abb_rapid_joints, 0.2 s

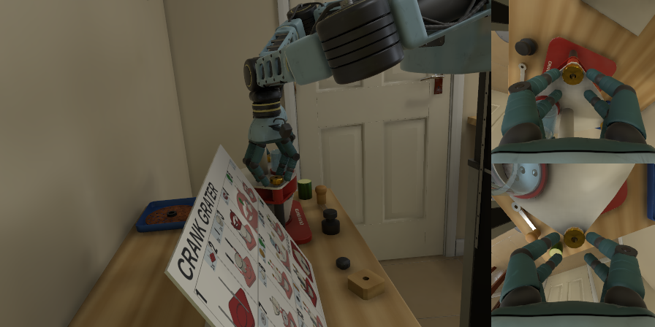R joints 93 45 -115 109 -96 68 -91, 428 -169 156, 0 0 -100, 91 -41 0, 36, tips 19 -26 131, 19 26 131, -19 26 131, -19 -26 131. L joints 73 19 -91 91 -106 83 95, 444 18 155, 0 0 -100, 93 37 0, 36, tips 19 26 131, 19 -26 131, -19 -26 131, -19 26 131. Torso joints 809. Base. Camera 480 814 414, 2 -96 -27, -99 0 -10
T_ROB_R: MoveAbsJ [93.0,44.8,-115.2,109.3,-95.9,67.6,-90.6], vmax, fine, tool0;
T_ROB_R: g_MoveTo 35.7;
T_ROB_R: Set_thumb [18.6,-25.9,131.0];
T_ROB_R: Set_index [18.6,26.0,131.3];
T_ROB_R: Set_middle [-18.6,25.6,131.2];
T_ROB_R: Set_ring [-18.6,-25.6,130.7];
T_ROB_L: MoveAbsJ [72.9,19.1,-91.0,90.8,-106.2,83.5,94.7], vmax, fine, tool0;
T_ROB_L: g_MoveTo 35.9;
T_ROB_L: Set_thumb [18.9,26.0,131.0];
T_ROB_L: Set_index [18.6,-26.1,131.3];
T_ROB_L: Set_middle [-18.6,-25.6,131.0];
T_ROB_L: Set_ring [-18.6,25.6,131.1];
Set_torso [809.2];
Set_base [0.0,0.0,0.0];

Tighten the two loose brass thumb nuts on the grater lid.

T_ROB_R: MoveAbsJ [93.3,43.5,-115.2,106.4,-94.4,67.5,-133.1], vmax, fine, tool0;
T_ROB_R: g_MoveTo 35.5;
T_ROB_R: Set_thumb [18.6,-25.6,131.0];
T_ROB_R: Set_index [18.6,25.7,131.3];
T_ROB_R: Set_middle [-18.6,25.9,131.3];
T_ROB_R: Set_ring [-18.6,-25.2,130.9];
T_ROB_L: MoveAbsJ [70.5,20.1,-87.5,89.9,-108.4,85.4,132.1], vmax, fine, tool0;
T_ROB_L: g_MoveTo 35.4;
T_ROB_L: Set_index [18.6,-26.4,131.3];
T_ROB_L: Set_middle [-18.6,-25.7,130.9];
T_ROB_L: Set_ring [-18.6,25.9,131.2];
Set_base [-0.1,-0.1,0.0];
